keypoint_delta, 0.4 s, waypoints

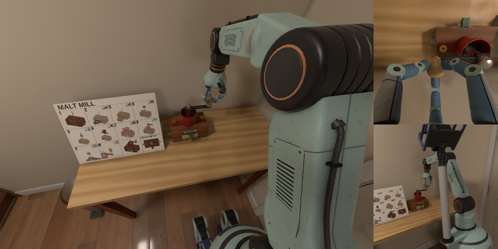R 113 430 507, -3 100 -1, -94 -3 34, 24, tips 0 -20 145, 17 10 145, -18 10 145. Base. Camera 1457, 0 77 63, 100 0 0

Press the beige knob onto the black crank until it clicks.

R500485500487500505515501495t500516492i479488488m521488488 B500500500
